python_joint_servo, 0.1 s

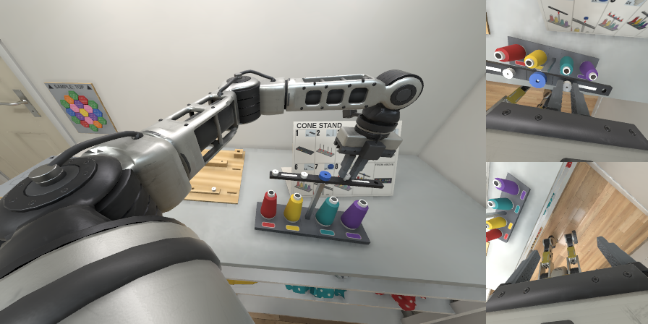R joints 125 42 -98 108 -60 97 -114, 374 -152 364, 0 0 -100, 0 -100 0, 110. L joints 94 27 -87 78 93 -96 93, 519 128 234, 0 0 -100, 66 -75 0, 16. Torso joints 417. Base. Head 49 38. Camera 96 65 523, 51 60 -62, 76 -65 0
right.servo_j([2.189, 0.727, -1.703, 1.878, -1.046, 1.701, -1.986])
right.gripper.move(0.110)
left.servo_j([1.649, 0.466, -1.520, 1.357, 1.619, -1.674, 1.615])
left.gripper.move(0.016)
torso.move(0.417)
base.move(0.000, 0.000, 0.000)
head.move(0.863, 0.663)

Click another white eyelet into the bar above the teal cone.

right.servo_j([2.189, 0.726, -1.703, 1.876, -1.046, 1.701, -1.987])
left.servo_j([1.637, 0.468, -1.523, 1.360, 1.611, -1.664, 1.615])
left.gripper.move(0.000)
